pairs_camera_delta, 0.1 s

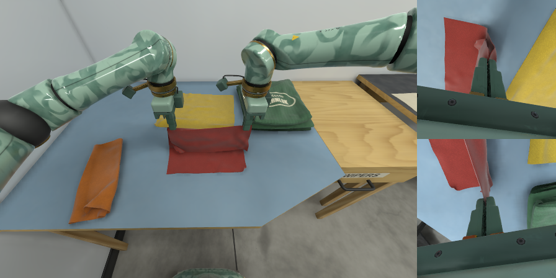R 120 -43 487, 1 66 75, -1 -75 66, 3. L -114 -44 488, 1 66 75, 0 -75 66, 2. Base. Head 0 49. Camera 1289, 0 -66 -75

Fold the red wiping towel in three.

R: position x=+0 y=+5 z=+3 rotation rx=+3.0 ry=+0.0 rz=+0.0 grip=+2 | L: position x=+0 y=+4 z=+3 rotation rx=+3.0 ry=+0.0 rz=+0.0 grip=-2 | base forward=+0 left=+0 turn_left=+0.0 | head pan=+0.1 tilt=+0.0
